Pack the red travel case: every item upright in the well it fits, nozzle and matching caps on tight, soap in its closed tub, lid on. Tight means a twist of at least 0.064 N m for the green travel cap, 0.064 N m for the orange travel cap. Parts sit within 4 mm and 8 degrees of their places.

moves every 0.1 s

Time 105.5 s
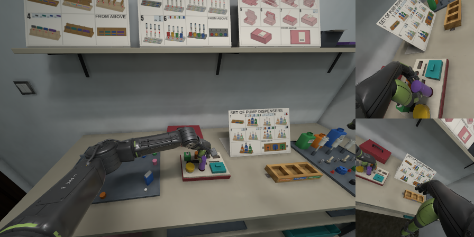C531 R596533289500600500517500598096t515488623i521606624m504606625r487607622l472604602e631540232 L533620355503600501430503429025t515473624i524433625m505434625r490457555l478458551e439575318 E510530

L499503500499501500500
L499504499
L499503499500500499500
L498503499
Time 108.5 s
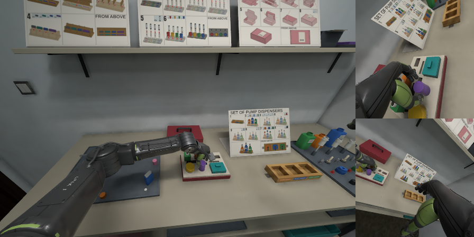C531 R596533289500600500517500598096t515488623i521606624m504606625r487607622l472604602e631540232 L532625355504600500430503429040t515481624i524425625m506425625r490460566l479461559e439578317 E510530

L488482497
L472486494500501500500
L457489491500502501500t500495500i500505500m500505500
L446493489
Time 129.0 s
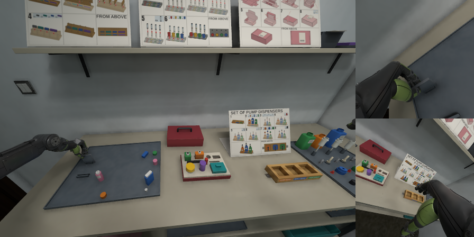C531 R596533289500600500517500598096t515488623i521606624m504606625r487607622l472604602e632541232 L365631371500600500511500401002t515462624i525446626m506445625r490460561l479460555e375565273 E510530

hold
L501497499r500499497l500499498
L501491499
L500483499
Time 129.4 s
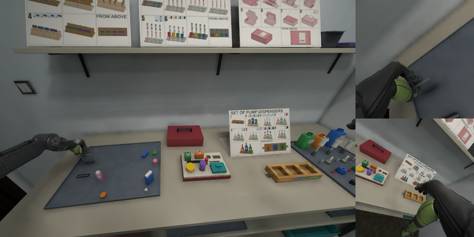C531 R596533289500600500517500598096t515488623i521606624m504606625r487607622l472604602e632541232 L365630371500600500511500401002t515462624i525446626m506445625r490459558l479459553e375564273 E510530

L500476499r499499499l500499499
L501471499
L501463499
L501455499r500499499l500500499
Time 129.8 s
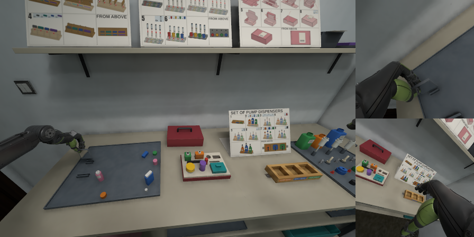C531 R596533289500600500517500598096t515488623i521606624m504606625r487607622l472604602e632541233 L365617371500600500511500401002t515462624i525446626m506445625r490458557l478458552e374562272 E510530

L501457498
L501467499
L501481499
hold
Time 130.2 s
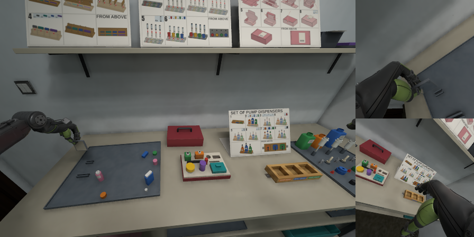C531 R596533289500600500517500598096t515488623i521606624m504606625r487607622l472604602e632541233 L365604371500600500511500401002t515462624i525446626m506445625r490458556l478458551e374559272 E510530

hold
hold
B500499500
B502492500
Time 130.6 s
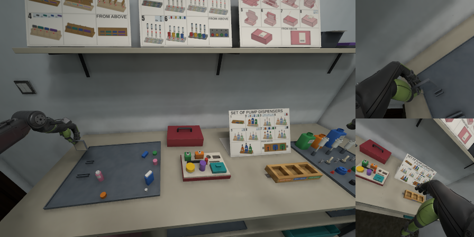C531 R596533289500600500517500598096t515488623i521606624m504606625r487607622l472604602e632541233 L365604371500600500511500401002t515462624i525446626m506445625r490458556l478458551e374559271 E510530

B505480500
L504496499 B509466501
B512455501
Li497509496r500499500 B514448500
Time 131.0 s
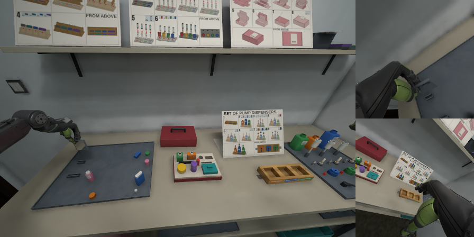C531 R598533289500600500517500598096t515488623i521606624m504606625r487607622l472604602e631541231 L366603371500600500511500401002t515462624i525446626m506445625r490458556l478458551e372559271 E510530

B514446500
B513448501
B512455501
B509466501
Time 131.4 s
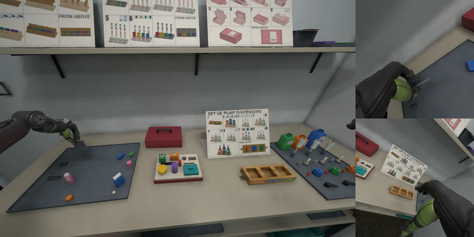C531 R596534289500600500517500598096t515488623i521606624m504606625r487607622l472604602e630541232 L364603371499600500511500401002t515462624i524446626m506445625r490457556l478458551e372559271 E510530

B506479500
hold
hold
hold
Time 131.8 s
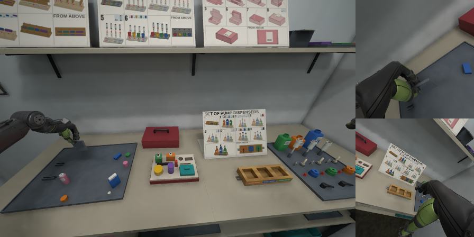C531 R595533289500600500517500599096t515488623i521606624m504606625r487607622l472604602e632540233 L364604370500600500511500401002t515462624i524446626m506445625r490457556l478458551e373559271 E510530

hold
hold
hold
hold
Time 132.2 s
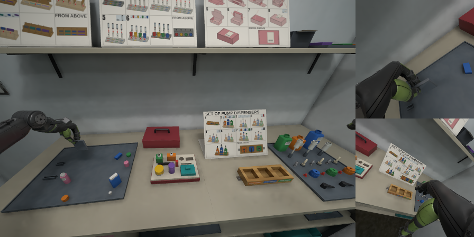C531 R596533289500600500517500598096t515488623i521606624m504606625r487607622l472604602e632541232 L365603371500600500511500401002t515462624i524446626m506445625r490457556l478458551e373559271 E510530

hold
hold
L514499498
L531499498500500501500
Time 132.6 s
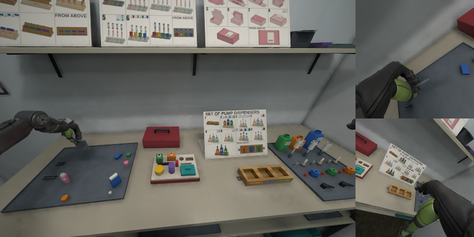C531 R596533289500600500517500598096t515488623i521606624m504606625r487607622l472604602e632541232 L369604371500600500511500401002t515462624i524446626m506445625r490457556l478458551e374559271 E510530

L548498497500501502500
L559498496
L564498496500501501500
L566499496499501502500
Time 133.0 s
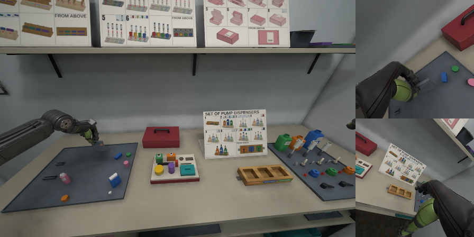C531 R596533289500600500517500598096t515488623i521606624m504606625r487607622l472604602e632541233 L390604369497600500510500400002t515462624i524446626m506445625r490457556l478458551e374560272 E510530

L566500496
L566500496500501501500e511501523
L566499496500501502500e515503527
L565498496e519505531
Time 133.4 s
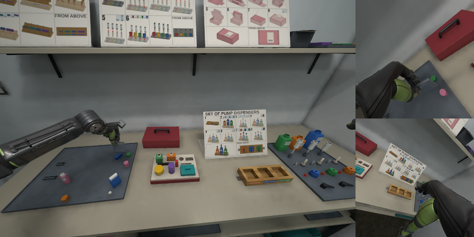C531 R596533289500600500517500598096t515488623i521606624m504606625r487607622l472604602e632541233 L423604368494600500509500400002t515462624i524446626m506445625r490457556l478458551e379561281 E510530

L566500496499501501500e524504535
L565500496499501502500
L565500496
L566499496500501501500
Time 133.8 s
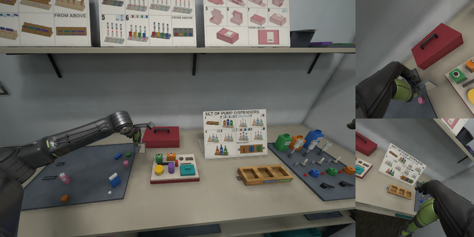C531 R596533289500600500517500598096t515488623i521606624m504606625r487607622l472604602e632540232 L447604366492600499508500400002t515462624i524446626m506445625r490457556l478458551e391563297 E510530

L565499496500501502500
L564500496500501502500e548500534
L565500495500501502500
L565501495t504484495
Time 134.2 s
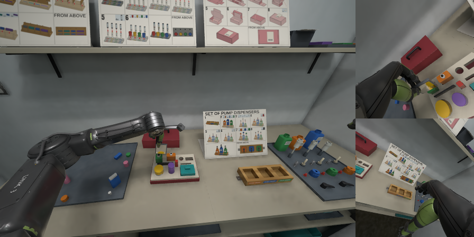C531 R596533289500600500517500598096t515488623i521606624m504606625r487607622l472604602e631540232 L480604364488599499506500400002t515462624i524446626m506445625r490457556l478458551e411564312 E510530

L564504495500501501500
R499499499 L562508496500501502500e560501517
L557516496
L548524497500500501500
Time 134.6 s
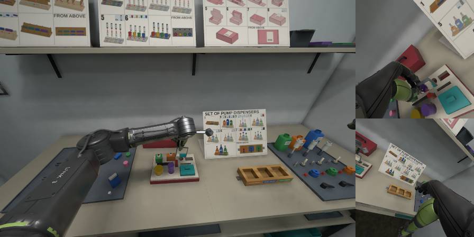C531 R596533289500600500517500598096t515488623i521606624m504606625r487607622l472604602e631541232 L503609363486599499506500400002t515462625i524446626m506445625r490457556l478458551e436566319 E510530

L528529497
L510527498
L499517499
hold
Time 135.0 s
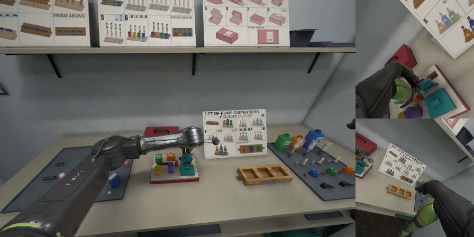C531 R596533289500600500517500598096t515488623i521606624m504606625r487607622l472604602e631540232 L511620363485599499506500400002t515462625i524446626m506445625r490457556l478458551e444572319 E510530

hold
hold
hold
hold
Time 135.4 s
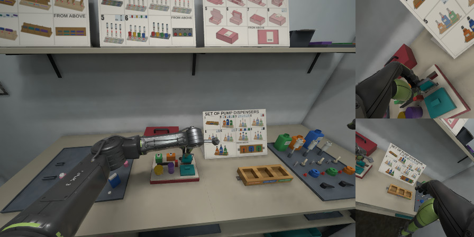C531 R596533289500600500517500598096t515488623i521606624m504606625r487607622l472604602e631540232 L511620363485599499506500400002t515462625i524446626m506445625r490457556l478458551e444572319 E510530

hold
L497499500
hold
L498499499
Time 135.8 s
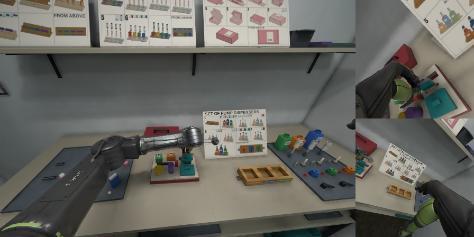C531 R596533289500600500517500598096t515488623i521606624m504606625r487607622l472604602e631540232 L511620363485599499506500400002t515462625i524446626m506445625r490457556l478458551e444572319 E510530

hold
hold
L498500501501499500500
L498501502501497500500
hold
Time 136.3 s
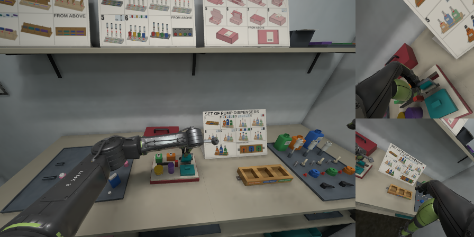C531 R596533289500600500517500598096t515488623i521606624m504606625r487607622l472604602e631540232 L510620364485599499508500400002t515462625i524446626m506445625r490457556l478458551e444572319 E510530

Lt502484495
hold
hold
L499501500
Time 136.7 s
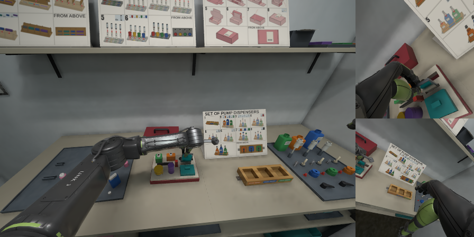C531 R596533289500600500517500598096t515488623i521606624m504606625r487607622l472604602e631540232 L510620364485599499508501400002t515462625i524446626m506444625r490457556l478458551e444572319 E510530

L499503501
L498504500
L498504499
L499503499
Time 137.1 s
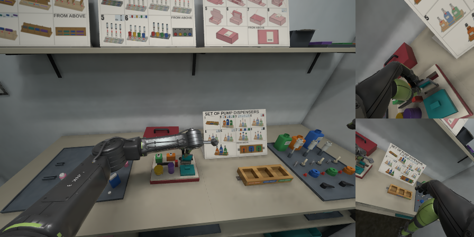C531 R596533289500600500517500598096t515488623i521606624m504606625r487607622l472604602e631540232 L510623364485599499508501400002t515462625i524446626m506444625r490457556l478458551e444573318 E510530

L499503499
L499503499
L499503499499499499500
L499503499499499498500
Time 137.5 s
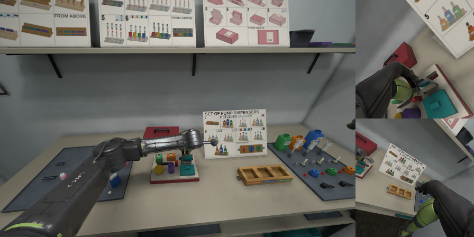C531 R596533289500600500517500598096t515488623i521606624m504606625r487607622l472604602e631540233 L510623364486599499509500400002t514462625i524446625m506444625r490457556l478458551e445574319 E510530

L499503499500500497500
L498504498500501495500e490501499
L496504498500501494500
L495505498500500494500
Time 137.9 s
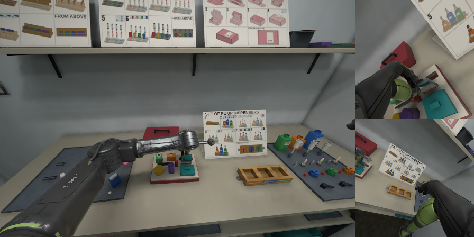C531 R596534289500600500517500598096t515488623i521606624m504606625r487607622l472604602e631541233 L509624364493600499509500400002t514462625i524446625m506444625r490457556l478458551e441574318 E510530

L496505498500500494500t504484494i498509497m500507496
L497505498500500495500
L496505499500500496500
hold
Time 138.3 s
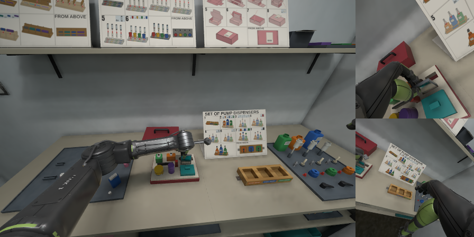C531 R596534289500600500517500598096t515488623i521606624m504606625r487607622l472604602e631541233 L508625365500600500509500400002t515462625i524446626m506445624r490457556l478458551e436576318 E510530

hold
L499500499499500502500
L501495498499500505500
L505491499499500509500
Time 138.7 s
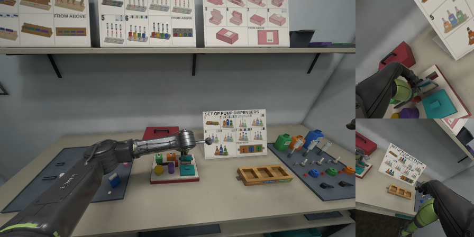C531 R596534289500600500517500598096t515488623i521606624m504606625r487607622l472604602e631541232 L509624364495600499509500400002t515462625i524446626m506444625r490457556l478458551e438575318 E510530

L507488499499500511500
L505490499500500508500
hold
hold
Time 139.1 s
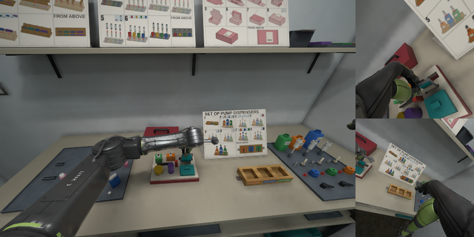C531 R596534289500600500517500598096t515488623i521606624m504606625r487607622l472604602e631541232 L510621364485599499509500400002t515462625i524446626m506444625r490457556l478458551e444572319 E510530

hold
hold
hold
L500499499499498499500
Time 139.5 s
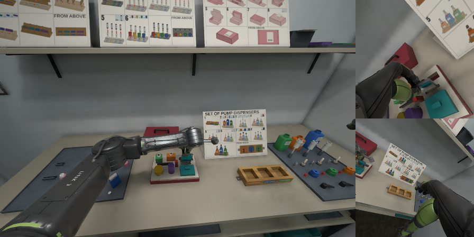C531 R596533289500600500517500598096t515488623i521606624m504606625r487607622l472604602e631541232 L510621364486599498509500400002t515462625i524446626m506444625r490457556l478458551e445572319 E510530

L499499499498497497500t504484494m499506497
hold
hold
hold
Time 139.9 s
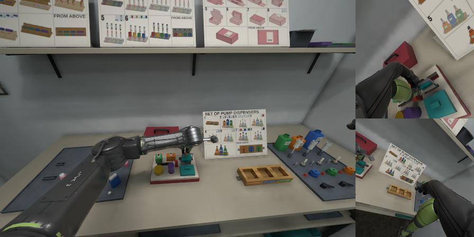C531 R596533289500600500517500598096t515488623i521606624m504606625r487607622l472604602e631541232 L510621364488599497512498401002t515462625i524446626m506444625r490457556l478458551e444573319 E510530

hold
L499500499501500499500
L499501499501501499500
L498503499
L498503499500501499500
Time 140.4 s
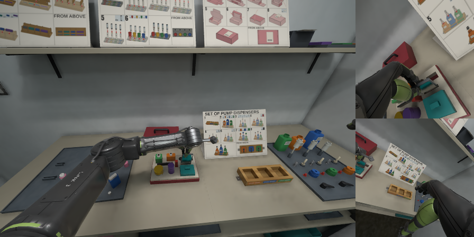C531 R596534289500600500517500598096t515488623i521606624m504606625r487607622l472604602e631541232 L510622364489599497511499401002t515462625i524446626m506444625r490457556l478458551e444573318 E510530

L498504499
L499503499
L499502499
L500501499
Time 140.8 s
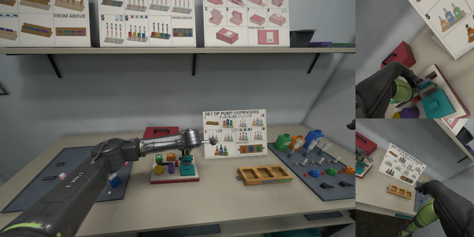C531 R596533289500600500517500598096t515488623i521606624m504606625r487607622l472604602e631541232 L510624364490599497510498401002t515462625i524446626m506444625r490457556l478458551e443574318 E510530

L499501499500500499500
L497501499500500497500
L495501499501500495500
L495501499501500494500
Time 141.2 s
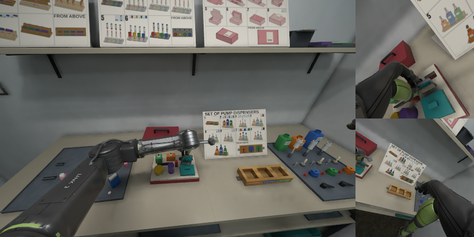C531 R596534289500600500517500598096t515488623i521606624m504606625r487607622l472604602e631541232 L510625364494600498510499401002t515462625i524446626m506444625r490457556l478458551e441576318 E510530

L495501499500500494500
L494501499500500494500
L495501499500500494500
L496501499500500496500e492500499
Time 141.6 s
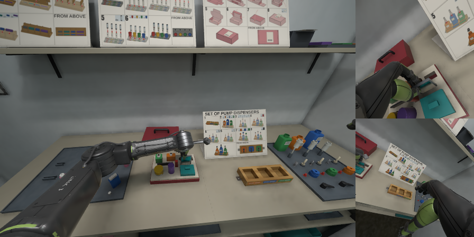C531 R596533289500600500517500598096t515488623i521606624m504606625r487607622l472604602e631541232 L509626364502600498510498401002t515462625i524446626m506444625r490457556l478458551e435578317 E510530

L497500499501500498500
hold
hold
Lt502484494i497510496m500506498
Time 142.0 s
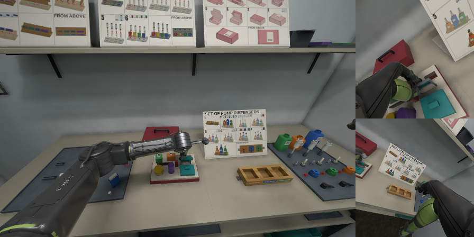C531 R596533289500600500517500598096t515488623i521606624m504606625r487607622l472604602e631541232 L508626364504600499510498401002t515462625i524446626m506444625r490457556l478458551e434577317 E510530

hold
L499503499
L499510499
L499513499
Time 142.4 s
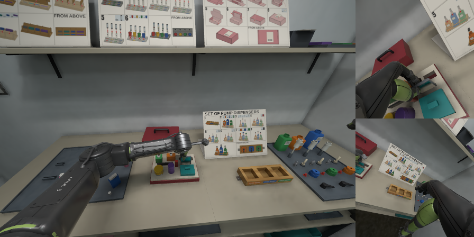C531 R596533289500600500517500598096t515488623i521606624m504606625r487607622l472604602e631541232 L508627364504600499510498400002t515462624i523445626m506444625r490457556l478458551e434578316 E510530

L499509499
L499504499t502492498i499505499m500503499
Lt500501500i500500501m500501500
L498501499t500502500i500498500m500498500
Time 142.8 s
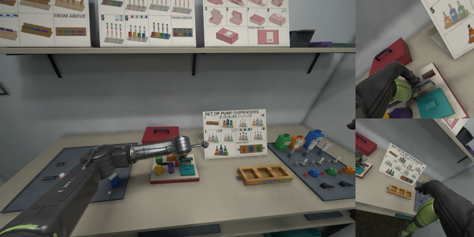C531 R596533289500600500517500598096t515488623i521606624m504606625r487607622l472604602e631541232 L508631364504600499510498400003t515463625i523445626m506444625r490457556l478458551e434580316 E510530

Lt500504500i500493500m500495500
Lt500504500m500494500r500501502l500501501
Li500495499m500497500r500500504l501503503
Lt500501500i500499499r500501504l501502505
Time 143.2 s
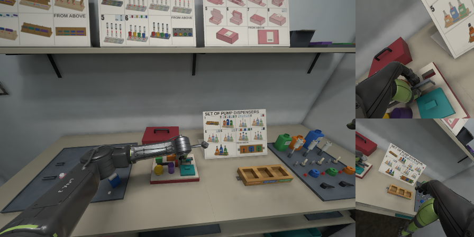C531 R596533289500600500517500598096t515488623i521606624m504606625r487607622l472604602e631541232 L508631364504600499510498400014t515468625i523438626m506439625r490458558l478460552e434580316 E510530

Lr500503504
Li501501500r500502504l500500502
Lr500501505l500500502
hold
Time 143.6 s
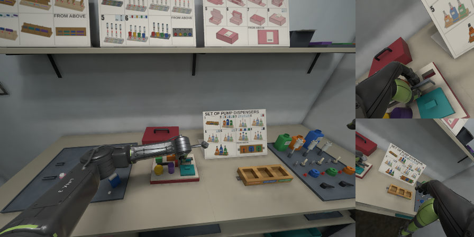C531 R596533289500600500517500598096t515488623i521606624m504606625r487607622l472604602e631541232 L508631364504600499510498400013t515468625i524439626m506439625r490460564l478461556e434580316 E510530

Ll501500502
hold
L499495499l500500502
L499488499
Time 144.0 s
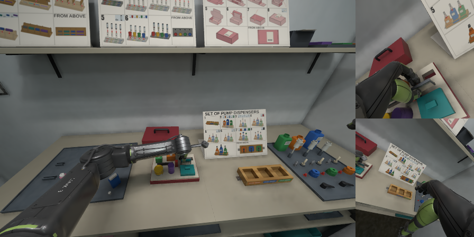C531 R596533289500600500517500598096t515488623i521606624m504606625r487607622l472604602e631541232 L508630364504600499510498400013t515468625i524439626m506439625r490460566l479461559e434580316 E510530

L498483499l500500501
L495483500
L486485502500499500500
L473489505500498500500e480492498
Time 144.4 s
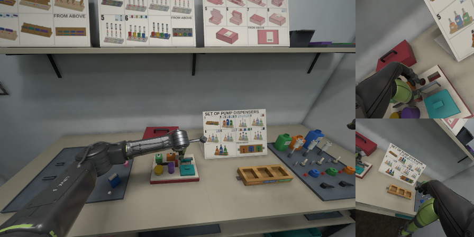C531 R596533289500600500517500598096t515488623i521606624m504606625r487607622l472604602e631541232 L504623365504600499511498401013t515468625i524439626m506439625r490460566l479461559e432577316 E510530

L458494509500498500500t500511500i500489500m500489500e469493494
L447496512500497501500i500488500e462495490
L441497513500497501500e460495487
L440498512500497501500e460495484
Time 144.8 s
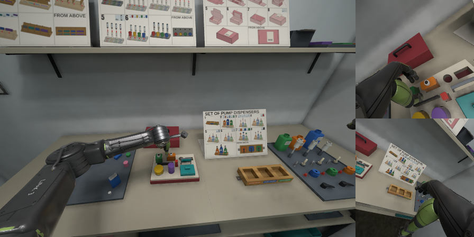C531 R596533289500600500517500598096t515488623i521606624m504606625r487607622l472604602e631540232 L481622370503600499515499401035t515478625i524428626m506428625r490460566l479461559e416574312 E510530

L440498512501497500500e463496482
L441499512500497500500e466496481
L440500513500496501500e469494481
L440501513501496501500e473493482
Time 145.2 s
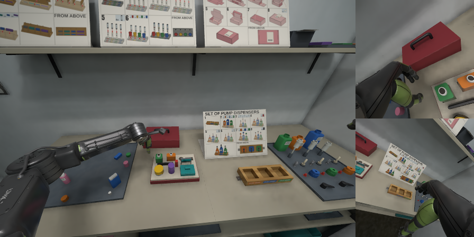C531 R596533289500600500517500598096t515488623i521606624m504606625r487607622l472604602e631541232 L456622376502600500520499402035t515478625i524427626m506428625r490460566l479461559e401572304 E510530

L440502513501497501500
L440505513500497501500
L443512512500497501500
L448519511501497501500
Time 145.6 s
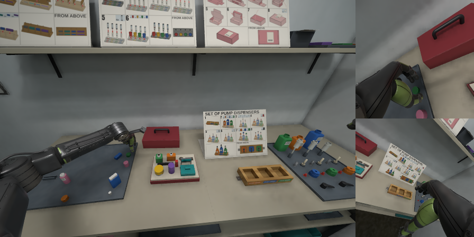C531 R596533289500600500517500598096t515488623i521606624m504606625r487607622l472604602e632541232 L431627382501600500524499403036t515478625i524427626m506428625r490460566l479461559e392571296 E510530

L460526508
L476529505501498500500
L490522501
L497509499
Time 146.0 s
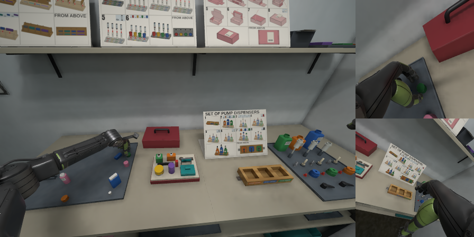C531 R596533289500600500517500598096t515488623i521606624m504606625r487607622l472604602e632541232 L421637384501600500527500404036t515478625i524427626m506428625r490460566l479461559e390574294 E510530

L500501499500500501500
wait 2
L500498499
hold
L501498499
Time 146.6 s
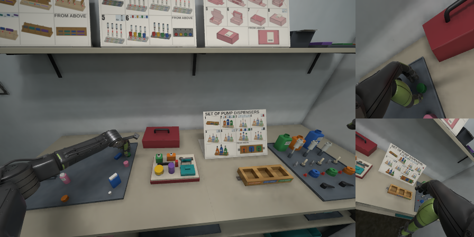C531 R596533289500600500517500598096t515488623i521606624m504606625r487607622l472604602e632541232 L421637384500600500527500404036t515478625i524427626m506428625r490460566l479461559e390575294 E510530

hold
hold
hold
L500507499
L500515500
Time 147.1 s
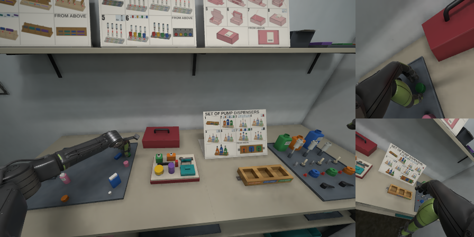C531 R596533289500600500517500598096t515488623i521606624m504606625r487607622l472604602e632541232 L421640384500600500527500404036t515478625i524427626m506428625r490460566l479461559e391575294 E510530

L499515500
L499511500
Le501499501
L500501499
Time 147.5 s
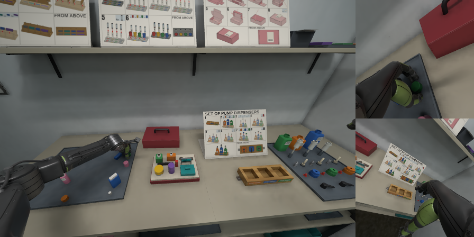C531 R596533289500600500517500598096t515488623i521606624m504606625r487607622l472604602e632541232 L421644385500600500526500404036t515478625i524427626m506428625r490460566l479461559e392577295 E510530

hold
Lt500493500i500506500m500505500
hold
Lt500493500i500507500m500505500
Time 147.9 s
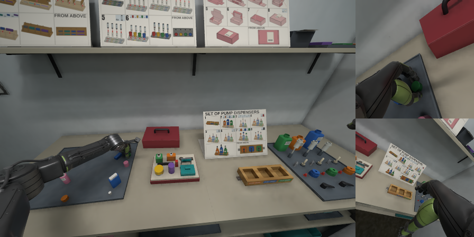C531 R596533289500600500517500598096t515488623i521606624m504606625r487607622l472604602e632541232 L421644385500600500527500404025t515473625i524433626m506432625r490460566l479461559e392576295 E510530

Lt500494500i500507500m500505500
Lt500500499i500504500m500505500
Lt501493498i499504499m500503499
Lt502481494i498508497m500506497r500500498l500499498
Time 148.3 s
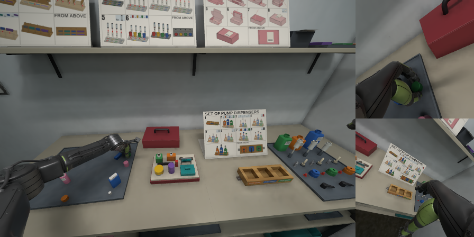C531 R596533289500600500517500598096t515488623i521606624m504606625r487607622l472604602e632541232 L421644385500600500527500404022t515472625i524436626m506435626r490460566l478461559e392576295 E510530

Lt503471490i498512496m499510495r500500497l501500497
Lt503471489i498514495m499512494r500500497l501499497
Li498515495m499514494r500500497l501499498
Lt502480494i498511497m500511496r500500497l501500498
